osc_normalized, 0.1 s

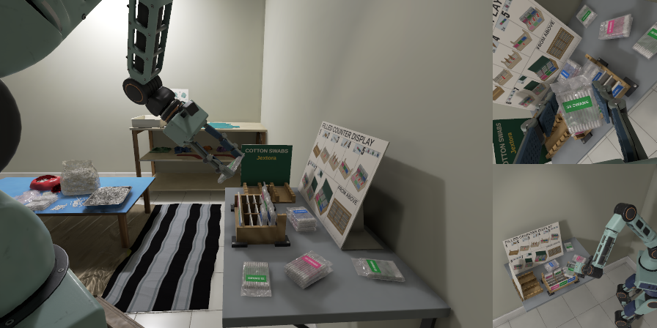R 523 134 218, 52 -53 -67, -84 -20 -50, 56. Base. Camera 43 -283 400, 76 58 -28, 61 -79 3

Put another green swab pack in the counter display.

[0.108, 0.004, -0.024, -0.231, -0.005, 0.076, 0.21, 0.000, 0.000, 0.000]
